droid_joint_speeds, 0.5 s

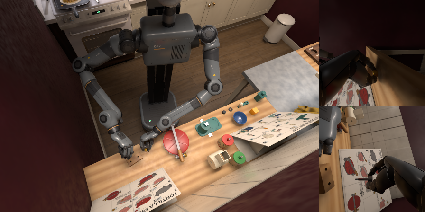R joints 6 70 -26 112 13 -14 11, 629 -305 173, 73 -16 -67, 52 77 37, 6, tips 17 31 124, 25 62 125, 6 44 68, -13 42 59. L joints 52 17 -85 74 -10 -17 19, 573 -198 18, 72 -18 -67, 13 98 -12, 4, tips 16 -32 123, 25 -61 125, 6 -44 69, -13 -40 61. Torso joints 723. Base. Camera 805 -192 1070, -44 11 -89, 16 99 4

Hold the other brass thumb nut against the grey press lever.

[-0.09, -0.07, 0.06, 0.15, 0.11, -0.16, 0.19, 1.00, 0.000, 0.000, 0.000, 0.000, 0.000, 0.000, 0.000, 0.000, 0.000, 0.000, 0.000, 0.000, 0.06, 0.06, -0.03, 0.12, 0.07, -0.07, 0.04, 1.00, 0.000, 0.000, 0.000, 0.000, 0.000, 0.000, 0.000, 0.000, -0.009, 0.000, -0.002, -0.007, 0.001, 0.000, 0.000, 0.000]
